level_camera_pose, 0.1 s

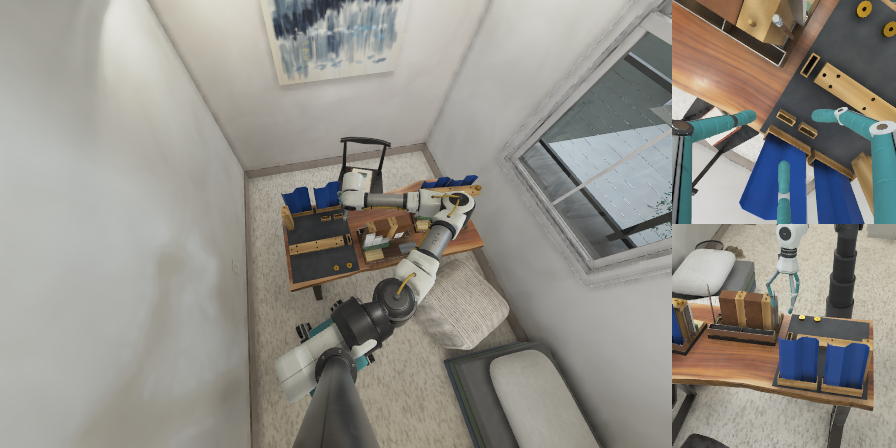R 58 989 585, -1 98 20, -98 3 -22, 79, tips 0 -46 200, 40 23 199, -40 23 200. Base. Camera 2012, 0 89 45, 100 0 0
R515747396499598520402503478079t500500500i500500500m500500500 B500500500

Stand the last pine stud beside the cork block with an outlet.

R494748398498598517402502479079t500500499
